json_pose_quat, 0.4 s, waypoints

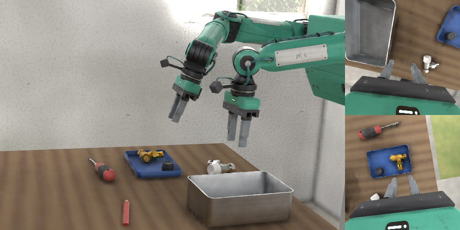R 775 63 138, 33 -6 -94, -13 -99 2, 32. L 723 356 147, 4 0 -100, -1 -100 0, 50. Camera 1487 1618 558, -40 -88 -24, -91 40 6
{"right": {"position": [0.775, 0.063, 0.138], "rotation": [0.021, 0.983, -0.064, 0.169], "gripper": 0.032}, "left": {"position": [0.723, 0.356, 0.147], "rotation": [0.001, 1.000, -0.004, 0.020], "gripper": 0.050}}

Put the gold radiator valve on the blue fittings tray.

{"done": true}
